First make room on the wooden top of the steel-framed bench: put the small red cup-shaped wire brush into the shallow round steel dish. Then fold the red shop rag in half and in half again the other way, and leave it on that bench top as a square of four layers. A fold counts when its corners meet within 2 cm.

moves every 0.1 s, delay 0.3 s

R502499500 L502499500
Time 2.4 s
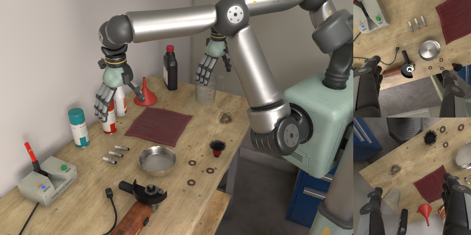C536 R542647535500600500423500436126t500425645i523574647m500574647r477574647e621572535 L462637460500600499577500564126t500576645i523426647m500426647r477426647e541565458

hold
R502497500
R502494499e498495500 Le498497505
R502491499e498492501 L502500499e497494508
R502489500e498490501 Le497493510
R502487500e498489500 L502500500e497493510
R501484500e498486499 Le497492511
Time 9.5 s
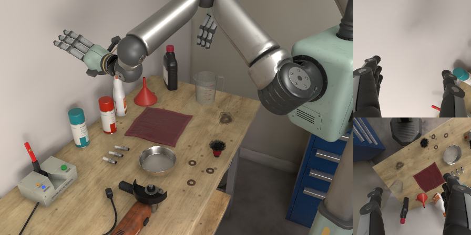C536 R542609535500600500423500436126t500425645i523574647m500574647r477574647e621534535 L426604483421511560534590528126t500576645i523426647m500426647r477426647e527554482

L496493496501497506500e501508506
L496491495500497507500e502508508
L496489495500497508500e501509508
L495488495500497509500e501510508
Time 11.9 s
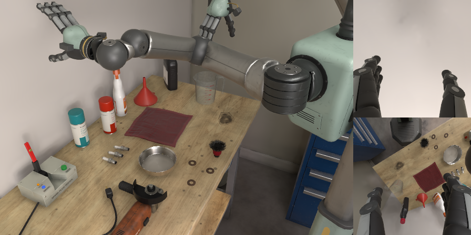C536 R542609535500600500423500436126t500425645i523574647m500574647r477574647e621534535 L417578470416497554486598485126t500576645i523426647m500426647r477426647e524610498

L506489510491495503500
L504491504491493504500
R502499499 L503491499492492505500e492535477
L503489496492490507500e490539469
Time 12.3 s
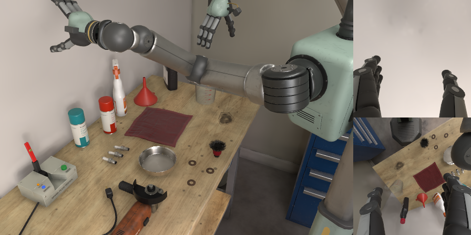C536 R542609535500600500423500436126t500425645i523574647m500574647r477574647e621534535 L419573476413501549484594469126t500576645i523426647m500426647r477426647e523627493

L503488494493489509500e488538461
L504488493493489510500e488535456
L506488495492490512500e488531452
L508489498492492513500e489527449
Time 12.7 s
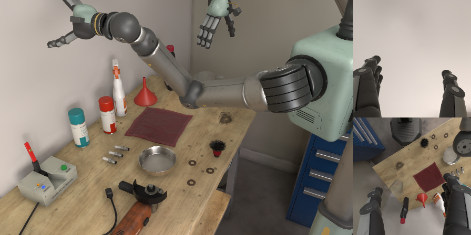C536 R542609535500600500423500436126t500425645i523574647m500574647r477574647e621534535 L419569475407498536481588456126t500576645i523426647m500426647r477426647e518644478

L510491502492494513500e490522446
L512492505492495514500e491517443
L514493507492497514500e492511442
L516496510491498514500e493505441
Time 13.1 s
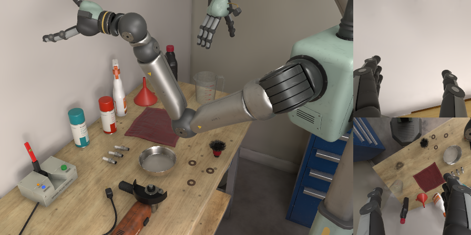C536 R542609535500600500423500436126t500425645i523574647m500574647r477574647e621534535 L422565474404485525473578443126t500576645i523426647m500426647r477426647e512656455

L518498513490500514500e494499441
L520502518489502513500e495494442
L522507522489504513500e495488443
L524513527489506512500e496483444
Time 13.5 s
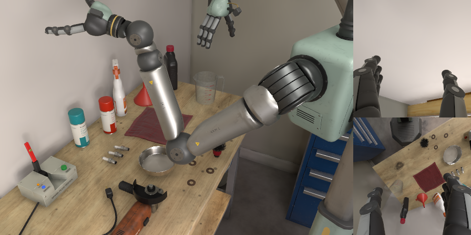C536 R542609535500600500423500436126t500425645i523574647m500574647r477574647e621534535 L428563479408469525461563433126t500576645i523426647m500426647r477426647e509658429

L525520531488508511500e497477447
L526526533487511510500e497471452
L526534535487513509500e497467454
L522541537487516509500e496463461
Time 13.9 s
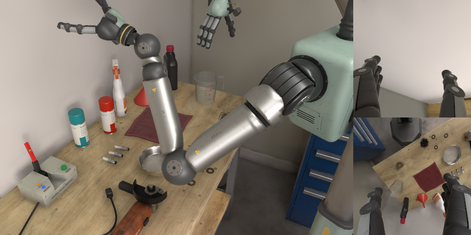C536 R542609535500600500423500436126t500425645i523574647m500574647r477574647e621534535 L438569491417459538446543428126t500576645i523426647m500426647r477426647e508651405

L514545535487520509500e496462470
L504544529489522507500e497468479
L496539521491521505500e496477490
L490535512492520503500e496484496
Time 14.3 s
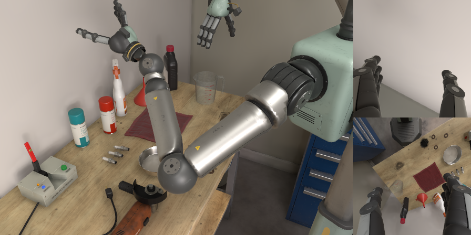C536 R542609535500600500423500436126t500425645i523574647m500574647r477574647e621534535 L446587507435459564425521437126t500576645i523426647m500426647r477426647e507636388

L487534505493520500500e497488497
L487534498493520498500e497490499
L488533492492519496500e497491500
L489534486492520493500e497492500
